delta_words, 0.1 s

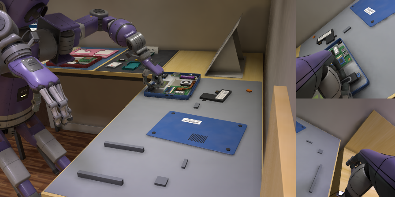R -249 295 632, 0 100 0, 82 0 -57, 96, tips 15 -12 123, 21 106 124, 4 106 125, -13 107 122. L -6 488 1257, -14 99 7, -92 -16 35, 6, tips 17 -32 107, 18 -60 109, 7 -45 62, -10 -43 56. Base. Camera 514, -2 39 92, 100 5 0

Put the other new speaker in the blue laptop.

R right 0 L down 2 ccw 2 close 6t500490494i502511494m500500500r500500500
